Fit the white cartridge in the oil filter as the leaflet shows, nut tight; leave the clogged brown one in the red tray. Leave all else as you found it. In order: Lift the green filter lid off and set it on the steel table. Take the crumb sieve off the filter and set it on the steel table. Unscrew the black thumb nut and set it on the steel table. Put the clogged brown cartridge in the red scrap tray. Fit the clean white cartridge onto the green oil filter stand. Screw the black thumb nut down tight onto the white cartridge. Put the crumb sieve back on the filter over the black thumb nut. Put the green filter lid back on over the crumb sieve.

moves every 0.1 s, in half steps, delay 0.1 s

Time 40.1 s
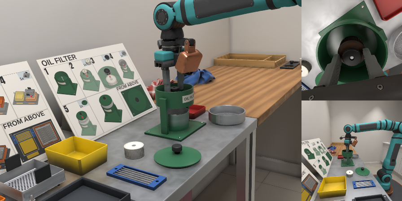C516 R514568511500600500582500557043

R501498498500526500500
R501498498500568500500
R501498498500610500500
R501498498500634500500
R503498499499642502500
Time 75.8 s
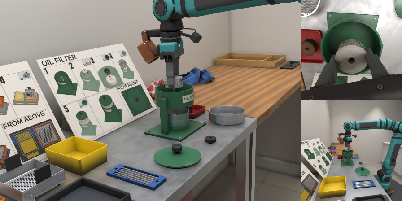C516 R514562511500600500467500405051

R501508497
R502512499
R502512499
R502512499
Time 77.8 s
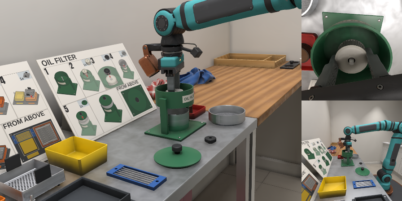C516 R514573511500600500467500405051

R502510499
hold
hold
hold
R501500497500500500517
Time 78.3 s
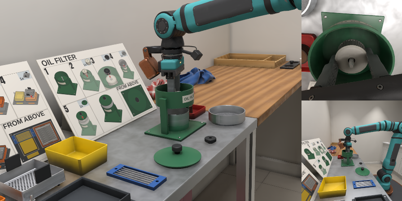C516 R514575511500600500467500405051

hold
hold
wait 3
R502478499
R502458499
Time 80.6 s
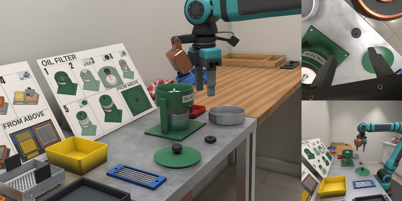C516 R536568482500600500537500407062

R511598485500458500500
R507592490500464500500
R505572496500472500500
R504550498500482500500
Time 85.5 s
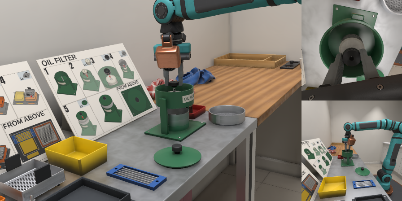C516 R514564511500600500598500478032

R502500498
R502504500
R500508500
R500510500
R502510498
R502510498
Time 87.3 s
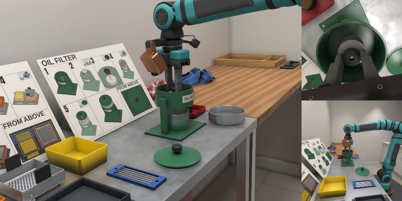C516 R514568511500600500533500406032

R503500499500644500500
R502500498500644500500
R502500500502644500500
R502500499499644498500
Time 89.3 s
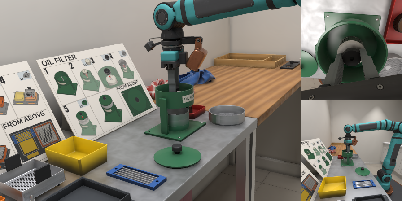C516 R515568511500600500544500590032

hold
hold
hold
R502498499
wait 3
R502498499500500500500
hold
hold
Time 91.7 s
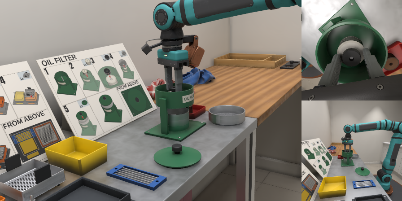C516 R514568511500600500433500575043

R501498499500356500500
R502498499500358500500
R502498499500358500500
R502498500500358502500
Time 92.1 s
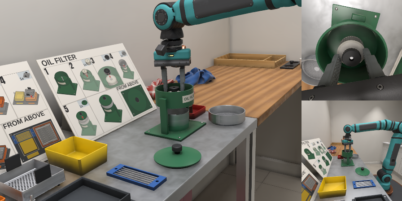C516 R514568511501600500400501491043

R502498498500356502500
R502498498500356502500
R501498498500356500500
R501498498500358500500
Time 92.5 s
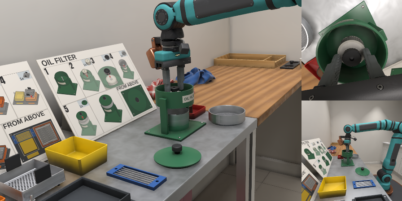C516 R514568511500600500439500420043

R501498499500358500500
R502496499500358500500
R502496499500356500500
R502498500500356500500
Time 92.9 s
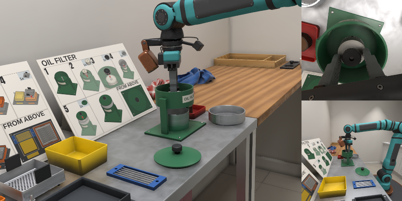C516 R514568511500600500507500400043

R502498498500356500500
R501498498500358500500
R501498498500358500500
R501498498498358499500
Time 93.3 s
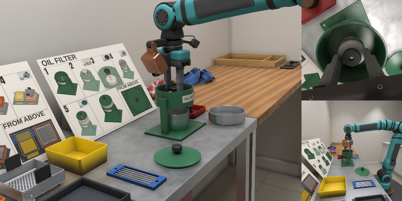C516 R514568511500600501578501438043

R502498499499356498500
R502498499498356501500
R502498499498356501500
R502498500500362500500
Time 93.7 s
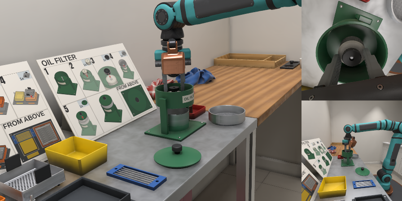C516 R515568511500600500599500516043

R500498498500400500500
R501498498500444500500
hold
R501498498500496500460
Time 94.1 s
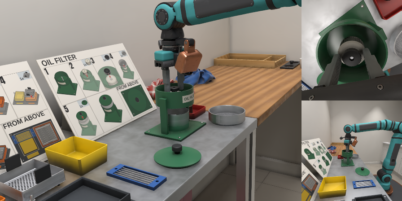C516 R514568511500600499582501557043

R501498498500500500460
R501498498500500500463
hold
R501498498500506500500
R501498498500542500500
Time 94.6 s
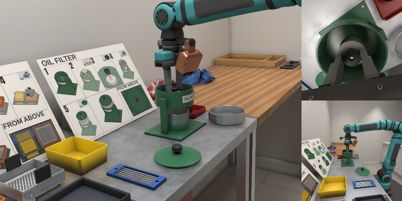C516 R514568511500600499582501557032

R501498498500586500500
R501498498500622500500
R501498498500638500500
R500498498500642500500
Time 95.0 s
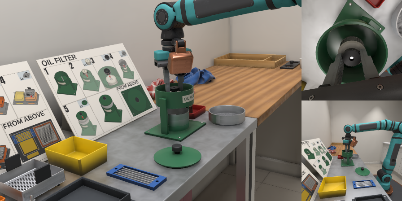C516 R514568511500600500600500502032

R502498498500642500500
R502498500500642500500
R502498499500644500500
R502498499500644500500
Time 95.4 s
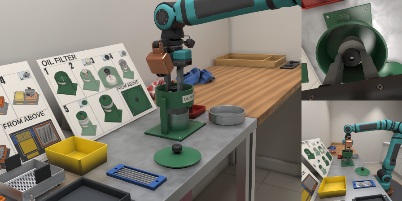C516 R514568511499600500570500428032

R501498499500644500500
R501498498500642500500
R501498498500642500500
R502498498500644500500
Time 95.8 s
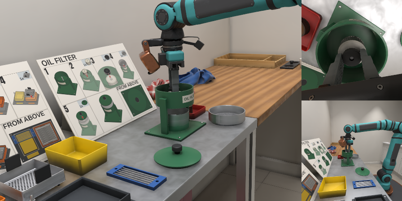C516 R514568511500600500484500401032

R502498498500644500500
R502498499500644500500
R502498499500642500500
R502498499500642500500
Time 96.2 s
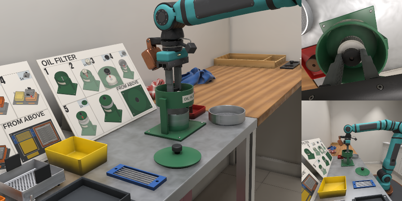C516 R514568511500600500416500445032

R501498498500644500500
R501498498500644500500
R501498498500644500500
R502498498500642500500
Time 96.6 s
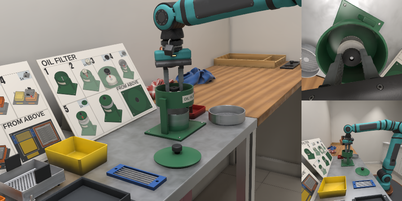C516 R514568511500600500401500515032

R502498498500642500500
R502498499500644500500
R502498499500644500500
R501498499500644500500
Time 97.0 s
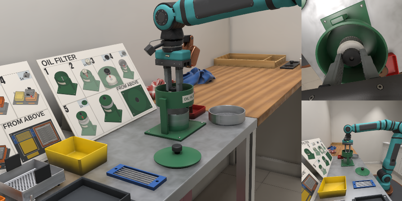C516 R514568511500600500453500588032

R501498498500642500500
R501498498500642500500
R500498498500638500500
R500498498500602500500
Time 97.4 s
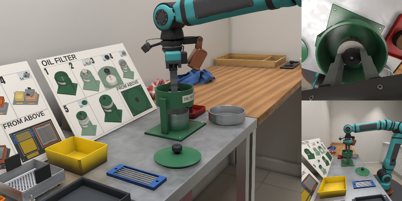C516 R514568511500600500522500598032

R502498498500558500500
hold
hold
hold
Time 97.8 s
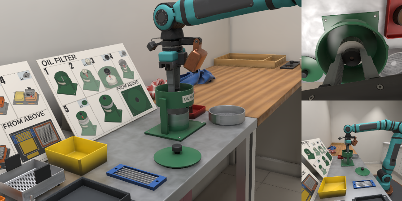C516 R514568511500600500546500589032

hold
R502498499500500500511
hold
hold
hold
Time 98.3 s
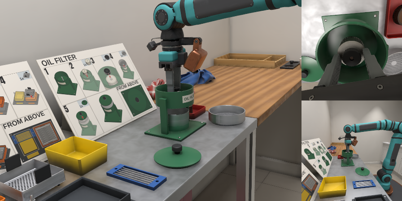C516 R514568511500600500546500589043

R502498499501478502500
R501496497501436502500
R501496497500394500500
R501498497500368500500
R500498500500360500500
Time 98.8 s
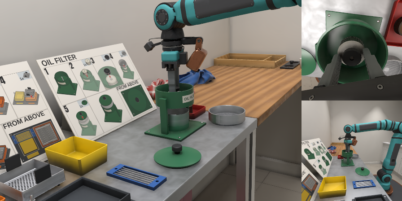C516 R514568511500600500509500600043

R502498500500358500500
R502498498500358500500
R501498498500356500500
R501498498500356500500
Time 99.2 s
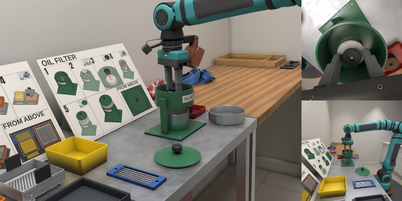C516 R514568511500600499434501575043

R501498499501356501500
R502498499501358502500
R502498499501358502500
R502498500500358500500
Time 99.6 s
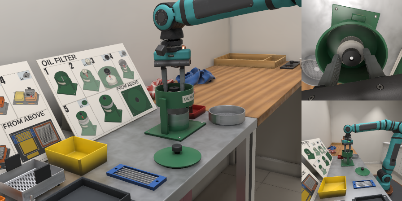C516 R514568511500600500400500501043

R502498498500356500500
R501498498500356500500
R501498498500356500500
R501498498500358500500
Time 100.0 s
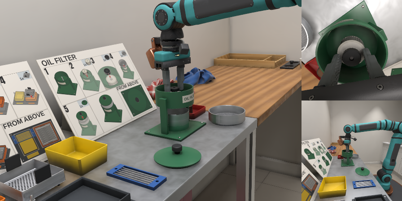C516 R514568511500600500431500427043

R502498499500358500500
R502498499498358501500
R502498500498356500500
R502498500498356500500
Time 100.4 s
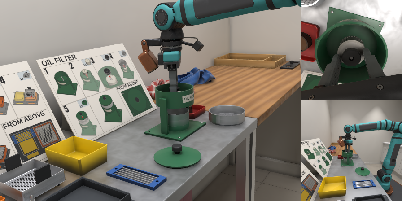C516 R514568511500600500517500401043

R502498498500356500500
R501498498500358500500
R501498498500358500500
R501498499500358500500
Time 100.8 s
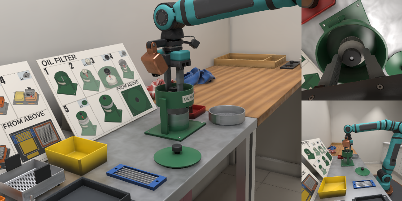C516 R514568511500600500578500438043

R502498499500356500500
R502498499500356500500
R502498500500356500500
R500498498500378500500
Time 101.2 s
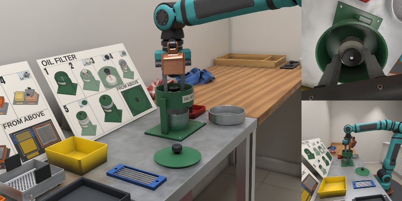C516 R514568511500600500599500516043

R501496498500422500500
hold
hold
R501498498500498500460
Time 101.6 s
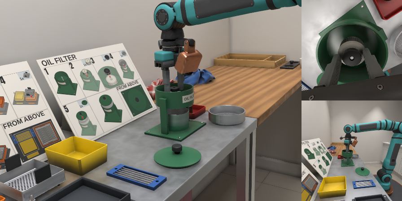C516 R514568511500600500582500557043

R501498498500500500460
R501498498500500500467
hold
R501498498500520500500
R501500498500564500500
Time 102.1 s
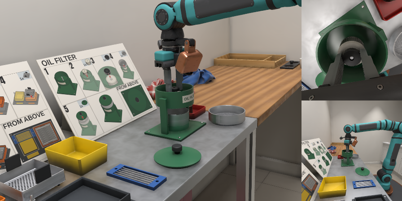C516 R514568511500600500582500557032

R501500498500606500500
R501500498500632500500
R501500498500640500500
R500500498500642500500
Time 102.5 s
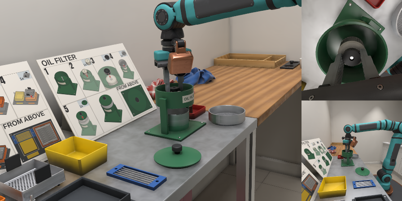C516 R514568511500600500600500502032

R502500498500644500500
R502500499500644500500
R502500499500644500500
R502500499500642500500
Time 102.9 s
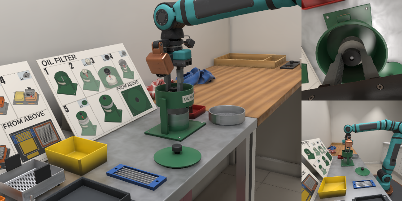C516 R514568511500600500562500421032

R501500498500642500500
R501500498500644500500
R501500498500644500500
R500500498500644500500
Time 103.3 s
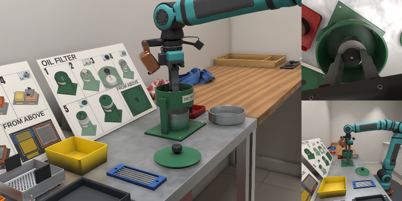C516 R514568511500600500494500400032

R502500498500642500500
R502500499500642500500
R502500499500644500500
R501500499500644500500
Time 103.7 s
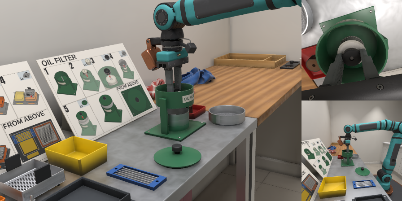C516 R514568511500600500423500437032

R501500498500644500500
R501500498500642500500
R500500498500644500500
R502500498500644500500
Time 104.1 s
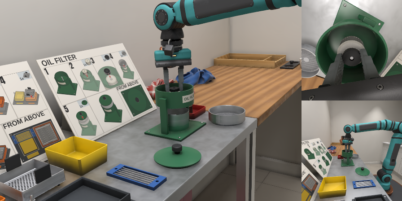C516 R514568511500600500401500514032

R502500500500644500500
R502500499500642500500
R502500499500642500500
R501500498500642500500
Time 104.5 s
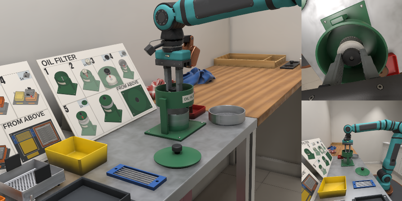C516 R514568511500600500444500583032

R501500498500644500500
R501500498500644500500
R502500498500622500500
R502500498500580500500
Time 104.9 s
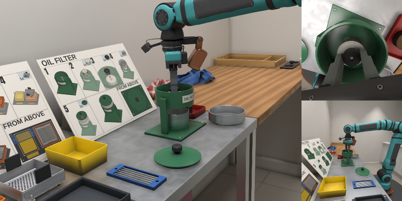C516 R514568511500600500531500595032

hold
hold
hold
hold
